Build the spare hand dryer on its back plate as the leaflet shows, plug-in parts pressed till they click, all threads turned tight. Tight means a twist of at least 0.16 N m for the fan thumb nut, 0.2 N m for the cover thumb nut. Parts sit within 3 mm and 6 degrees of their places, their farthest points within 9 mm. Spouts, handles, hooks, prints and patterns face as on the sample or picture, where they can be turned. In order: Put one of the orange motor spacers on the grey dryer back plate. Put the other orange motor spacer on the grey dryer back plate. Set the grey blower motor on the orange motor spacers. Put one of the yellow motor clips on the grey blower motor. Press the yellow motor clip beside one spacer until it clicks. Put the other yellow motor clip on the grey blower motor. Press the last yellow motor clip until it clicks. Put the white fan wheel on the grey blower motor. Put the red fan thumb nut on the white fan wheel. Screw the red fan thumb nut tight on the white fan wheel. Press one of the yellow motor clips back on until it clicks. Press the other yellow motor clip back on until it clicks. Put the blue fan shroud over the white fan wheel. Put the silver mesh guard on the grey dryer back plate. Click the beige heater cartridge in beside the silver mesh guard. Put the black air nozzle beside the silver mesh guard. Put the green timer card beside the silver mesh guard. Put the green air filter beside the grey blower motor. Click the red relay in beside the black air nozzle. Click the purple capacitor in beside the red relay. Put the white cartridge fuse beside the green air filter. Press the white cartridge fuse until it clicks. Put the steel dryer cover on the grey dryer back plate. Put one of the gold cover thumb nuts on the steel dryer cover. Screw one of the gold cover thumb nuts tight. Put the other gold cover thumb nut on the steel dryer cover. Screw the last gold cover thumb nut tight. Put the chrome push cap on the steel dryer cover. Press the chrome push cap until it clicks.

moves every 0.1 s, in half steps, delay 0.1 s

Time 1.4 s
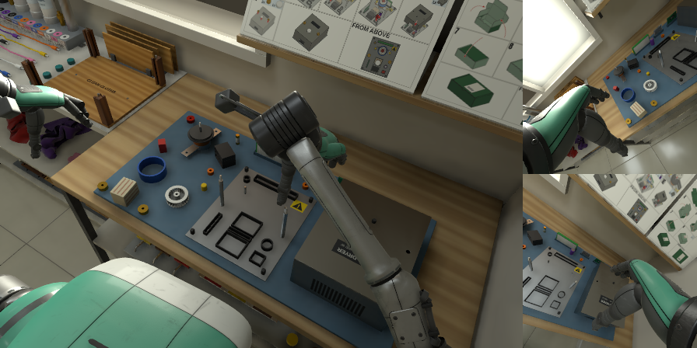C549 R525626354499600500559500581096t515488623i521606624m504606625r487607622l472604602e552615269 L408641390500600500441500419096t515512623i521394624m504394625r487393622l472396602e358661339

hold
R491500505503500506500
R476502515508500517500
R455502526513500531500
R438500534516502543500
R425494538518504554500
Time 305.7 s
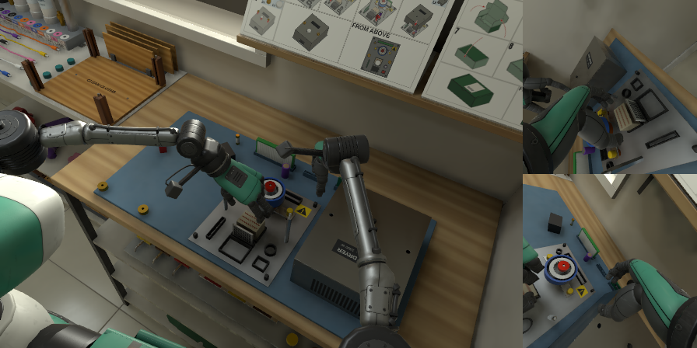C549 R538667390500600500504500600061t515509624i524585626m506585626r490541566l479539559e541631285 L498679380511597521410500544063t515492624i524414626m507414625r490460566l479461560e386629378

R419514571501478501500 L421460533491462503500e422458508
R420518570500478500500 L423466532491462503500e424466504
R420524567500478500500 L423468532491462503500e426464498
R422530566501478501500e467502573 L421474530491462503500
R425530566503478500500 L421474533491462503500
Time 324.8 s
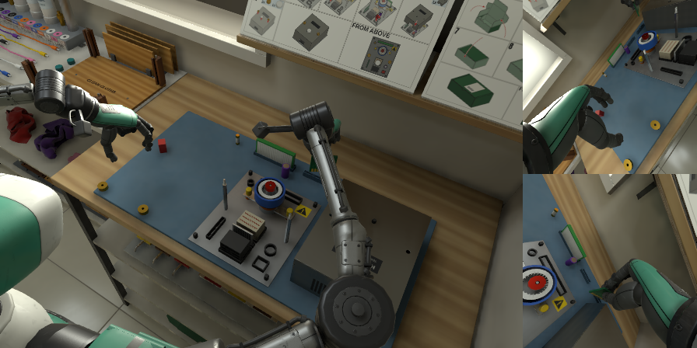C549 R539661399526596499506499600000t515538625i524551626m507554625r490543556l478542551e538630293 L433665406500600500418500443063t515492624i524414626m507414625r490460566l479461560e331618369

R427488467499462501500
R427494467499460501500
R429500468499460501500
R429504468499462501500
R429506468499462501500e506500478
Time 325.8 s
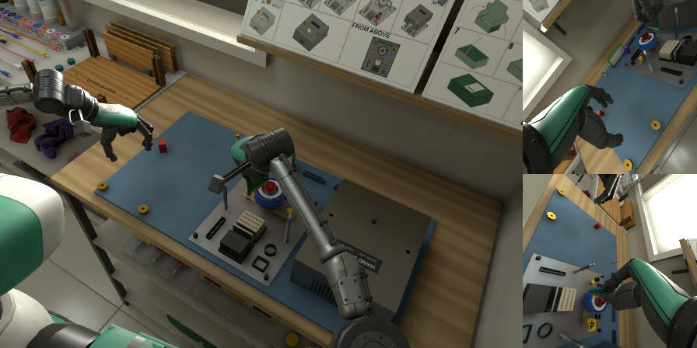C549 R503663384521597515443500582000t515538625i524551626m507554625r489543556l478542551e541632283 L433665406500600500418500443063t515492624i524414626m507414625r490460566l479461560e331619369

R429528468500462500500
R430530470499462501500
R437538471499466501500
R447550476499470501500
R464562482500480500500e500514503
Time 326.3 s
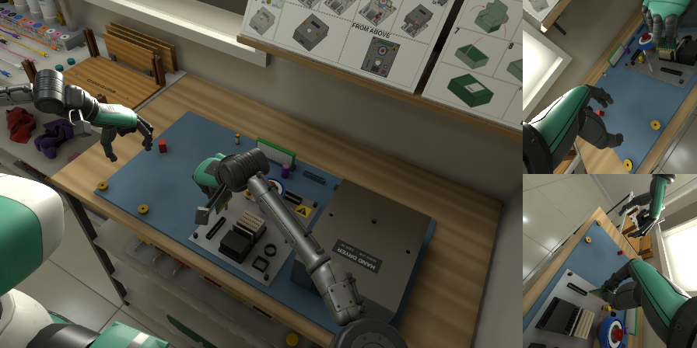C549 R484673376515597521418500557000t515538625i524551626m507554625r489543556l478542551e542636284 L433665405500600500418500443063t515492624i524414626m507414625r490460566l479461560e331619369

R480568491500490500500e501514499
R494562497e501514499
R499548499
R500528500
R500510500
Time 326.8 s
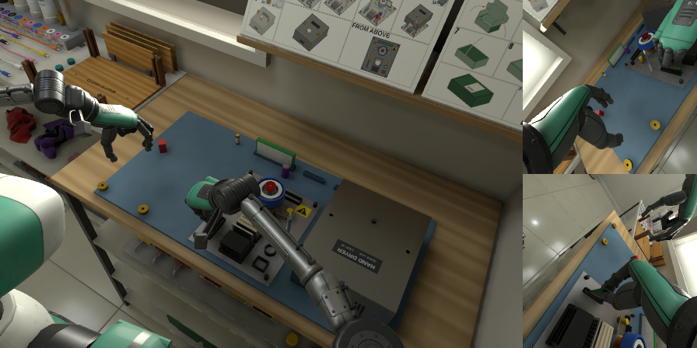C549 R481687375514597522416500554000t515538625i524551626m507554625r489543556l478542551e542640284 L433665406500600500418500443063t515492624i524414626m507414625r490460566l479461560e331619369

hold
hold
Rt504513495m499494497
hold
hold
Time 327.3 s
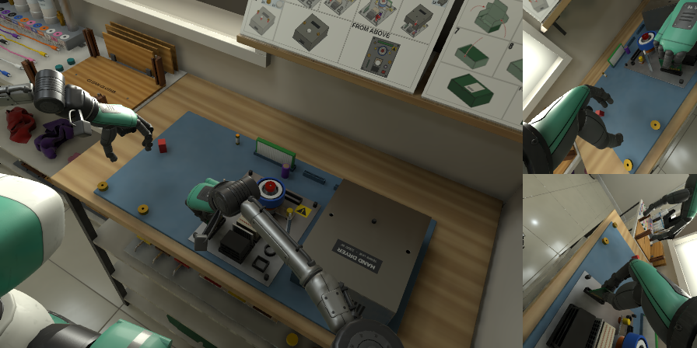C549 R481688375514597522416500554000t515538624i524552626m506554625r489543556l478542551e542640284 L433665406500600500418500443063t515492624i524414626m507414625r490460566l479461560e331619369

hold
R501500499501502504500
R502502496503504509500
R502504496501506510500
R502504496503506509500
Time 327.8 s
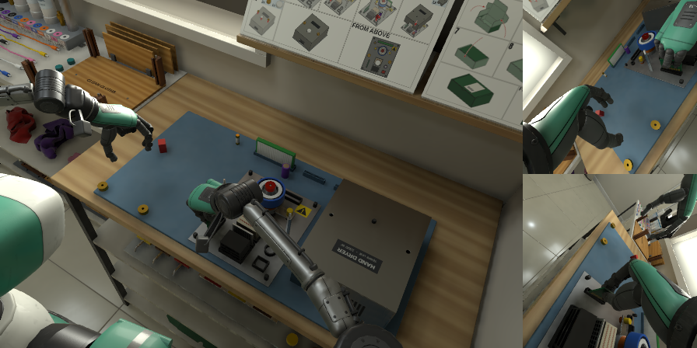C549 R482688374510597522417496556000t515538624i524552626m506554625r489543556l478542551e542641282 L433665405500600500418500443063t515492624i524414626m507414625r490460566l479461560e331619369

R501504499503504506500
R499506501
R498506504
R498506504
R501504501
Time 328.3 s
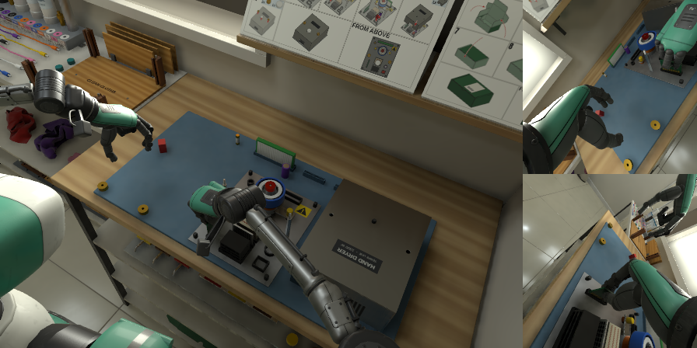C549 R481690375508597523418493557000t515538624i524552626m506554625r489543556l478542551e542641281 L433665406500600500418500443063t515492624i524414626m507414625r490460566l479461560e331619369

R501504499
R500502497
hold
hold
R500500500
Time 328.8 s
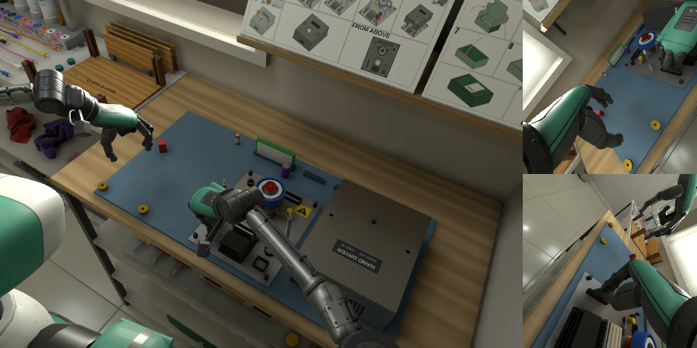C549 R482690375508597523418493557000t515538624i524552626m506554625r489543556l478542551e542642281 L433665406500600500418500443063t515492624i524414626m507414625r490460566l479461560e331619369

hold
R500504500
R499510499
R499512499
R499508499
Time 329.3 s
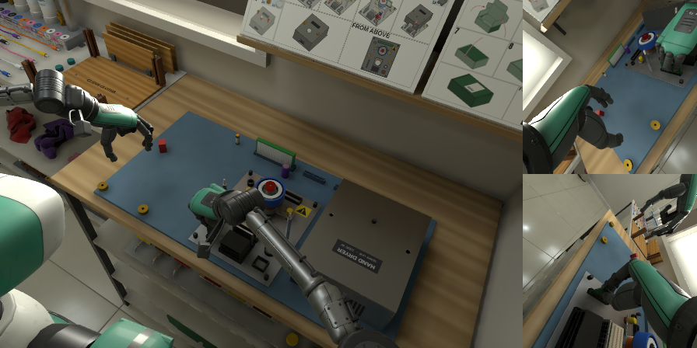C549 R481692375508597523418493557000t515538624i524552626m506554625r489543556l478542551e542642281 L433665406500600500418500443063t515492624i524414626m507414625r490460566l479461560e331619369

hold
hold
R501502499t502506498i499496499m500498499
Rt501500500i500501500m500500501
Rt500499500m500501500
R499502499t500499500i500502500m500502500
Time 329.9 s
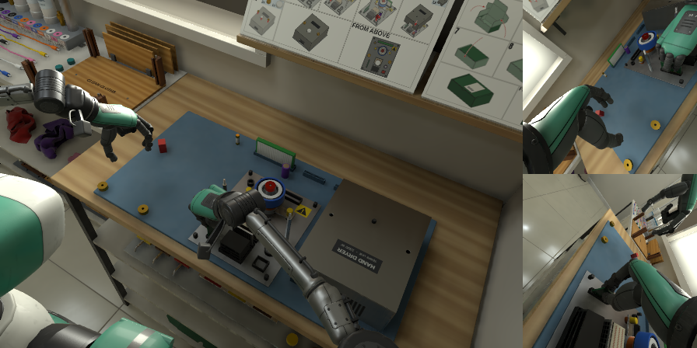C549 R482692375508597524418493557001t515537624i524552626m506554626r489543556l478542551e543642281 L433665405500600500418500443063t515492624i524414626m507414625r490460566l479461560e331619369

Rt500499500i500504501m500503500
Rt501498500i501508502m500504500
Rt501496500i501513501m500504500r500498504l501498502
Ri500511499r500499503l500499503
Rt500499500i500505498r500498507l501498506
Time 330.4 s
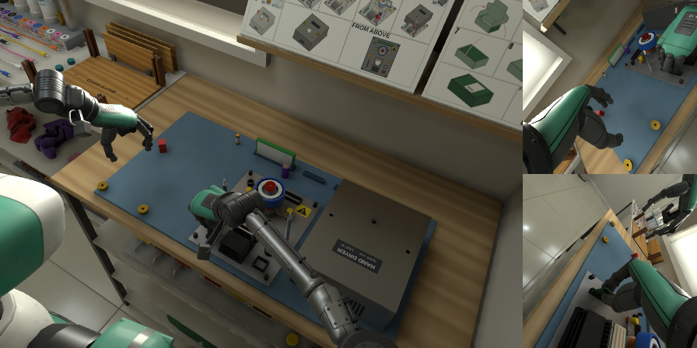C549 R481693375508597523418493557011t515533625i524559628m506559625r490542557l478541552e542642281 L433665405500600500418500443063t515492624i524414626m507414625r490460566l479461560e331619369

Rt500501499i500500498r500500504l500499504
Rt500502500i500498500r500499503
Rr500500502l500500502
Rr500500502
Ri500499500r500500502l501500502
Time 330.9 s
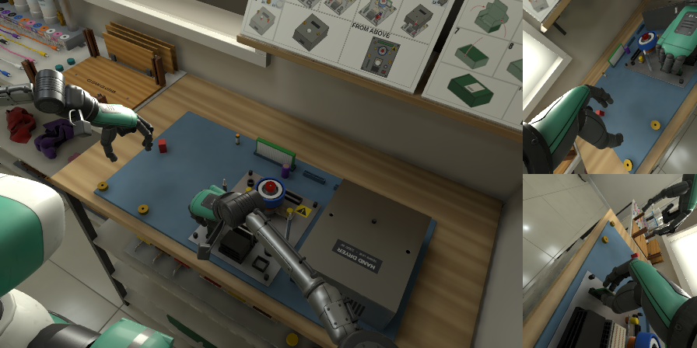C549 R482693375508597523418493557011t515534625i524561626m506560625r490541563l478540557e542642281 L433665405500600500418500443063t515492624i524414626m507414625r490460566l479461560e331619369

Rr500500502
Rl501500501
Rr500499501
R500498500
R500490500r500499501
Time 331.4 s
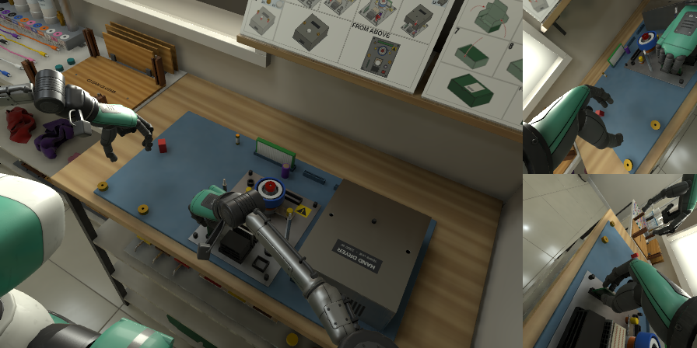C549 R482693375508597523418493557011t515534625i524560626m506560625r490541565l479539559e542642281 L433665405500600500418500443063t515492624i524414626m507414625r490460566l479461560e331619369

R499478501499502501500
R498458513494506503500
R498440527489512505500
R498424541483520508500e489468549
R497420547479524509500e483464560
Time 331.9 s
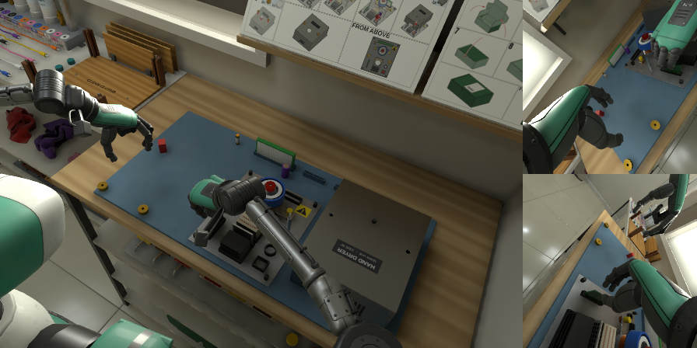C549 R481683378506598517422494563011t515534625i524560626m506560625r490540566l479539559e541638287 L433665405500600500418500443063t515492624i524414626m507414625r490460566l479461560e331619369

R497422547479524509500e480460557
R498430541481522509500
R498446530487516507500
R498466518493510504500
R500484508
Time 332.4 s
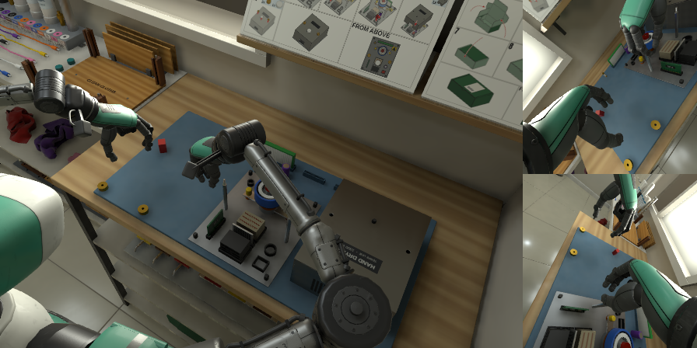C549 R480666388500600500435500576011t515534625i524560626m506560625r490540566l479539559e537631299 L433665406500600500418500443063t515492624i524414626m507414625r490460566l479461560e331619369

R500494503
R500500500500500500500
hold
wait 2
B501500497
B502501488
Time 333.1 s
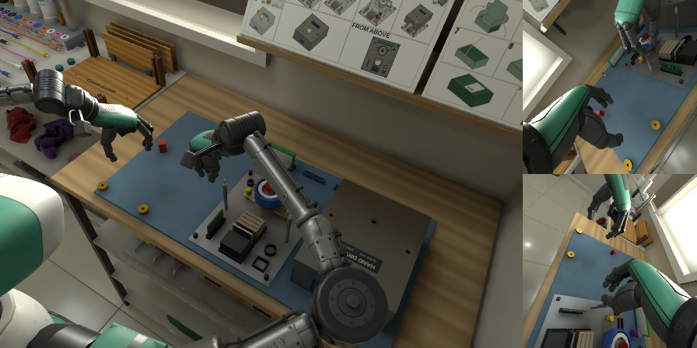C549 R481664388500600500436500577011t515534625i524560626m506560625r490540566l479539559e537631299 L433665405500600500418500443063t515492624i524414626m507414625r490460566l479461560e332619370

B504502474
B506504459
B508505447
B510505437
B511505429
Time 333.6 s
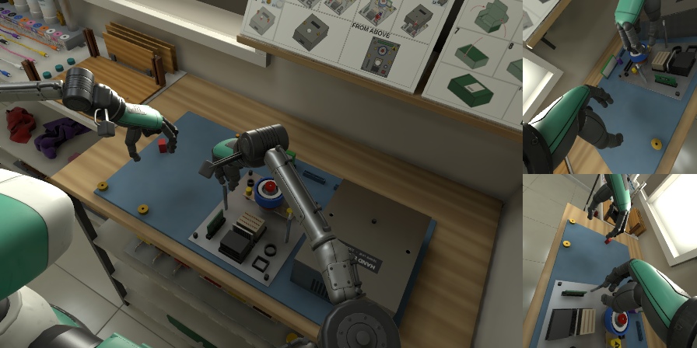C549 R497665380500600500449500586011t515534625i524560626m506560625r490540566l479539559e538631283 L453665405500600500410500456063t515492624i524414626m507414625r490460566l479461560e347619385

B512506425
B512507424
B512506426
B511505432
B509505440
